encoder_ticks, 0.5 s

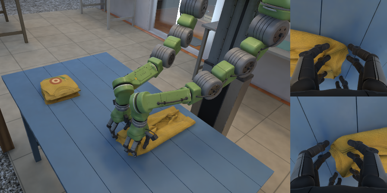R joints -15 33 24 33 145 109 -9, 621 -54 32, 0 0 -100, -98 19 0, 46, tips 18 -31 147, 18 31 146, -18 31 146, -18 -31 146. L joints -14 36 12 46 142 114 -12, 622 66 33, 0 0 -100, 98 20 0, 46, tips 18 31 147, 18 -31 147, -18 -30 147, -18 31 147. Torso joints 741. Base. Camera 1064 535 775, -57 -58 -58, -76 64 10
1878,2421,2318,2426,3699,3285,1945,46,18,-31,147,18,31,146,-18,31,146,-18,-31,146,1890,2458,2182,2566,3666,3345,1906,46,18,31,147,18,-31,147,-18,-30,147,-18,31,147,741,0,0,2048

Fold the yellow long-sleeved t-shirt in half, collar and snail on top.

1879,2415,2324,2428,3697,3289,1932,46,18,-31,147,18,32,147,-18,32,146,-18,-31,146,1890,2451,2187,2570,3664,3350,1893,46,18,31,147,18,-31,147,-18,-31,147,-18,31,147,741,0,0,2048
